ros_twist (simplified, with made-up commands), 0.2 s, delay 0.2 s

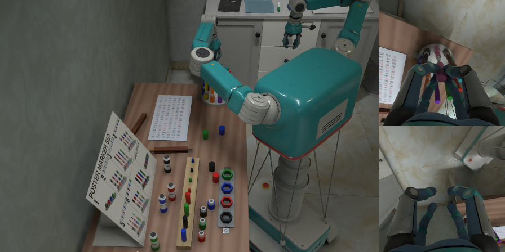R 344 -323 221, 0 0 -100, 20 98 0, 32, tips 0 -22 123, 22 0 123, 0 23 123, -22 0 123. L 551 12 189, -1 -12 -99, 36 -93 11, 11, tips 0 11 122, 14 0 123, 0 -13 122, -10 0 122. Base. Camera -642 1132 1259, 57 -45 -68, -65 -76 -4

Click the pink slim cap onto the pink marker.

right_twist: {linear: {x: 0.000, y: 0.000, z: 0.000}, angular: {x: 0.00, y: 0.00, z: 0.00}}
right_gripper: {position: 0.032}
right_thumb: {thumb_x: 0.000, thumb_y: 0.000, thumb_z: 0.000}
right_index: {index_x: 0.000, index_y: 0.000, index_z: 0.000}
right_middle: {middle_x: 0.000, middle_y: 0.000, middle_z: 0.000}
right_ring: {ring_x: 0.000, ring_y: 0.000, ring_z: 0.000}
left_twist: {linear: {x: 0.000, y: 0.002, z: -0.080}, angular: {x: 0.00, y: -0.01, z: 0.00}}
left_gripper: {position: 0.000}
left_thumb: {thumb_x: 0.000, thumb_y: 0.000, thumb_z: 0.000}
left_index: {index_x: -0.003, index_y: 0.000, index_z: -0.005}
left_middle: {middle_x: 0.000, middle_y: 0.000, middle_z: 0.000}
left_ring: {ring_x: 0.000, ring_y: 0.000, ring_z: 0.000}
cmd_vel: {linear: {x: 0.000, y: 0.000}, angular: {z: 0.00}}
